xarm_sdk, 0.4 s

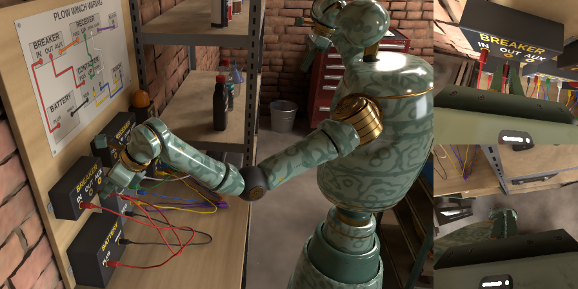R 264 -105 418, 32 12 -94, 35 -94 0, 6. L 594 604 269, 62 17 -77, 26 -96 0, 14. Base. Camera 64 1118 794, 35 -79 -50, -92 -40 0
right.set_servo_cartesian([263.9, -104.9, 418.1, -180.0, -20.2, 20.2])
right.set_gripper_position(47)
left.set_servo_cartesian([593.5, 604.0, 268.5, -179.8, -40.0, 15.1])
left.set_gripper_position(106)
base.move(0.0, 0.0, 0.0)

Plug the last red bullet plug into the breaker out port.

right.set_servo_cartesian([263.8, -105.1, 418.1, -180.0, -20.2, 20.2])
right.set_gripper_position(62)
left.set_servo_cartesian([605.9, 607.8, 268.1, -179.8, -40.0, 15.1])
left.set_gripper_position(3)
base.move(0.1, 0.0, 0.0)
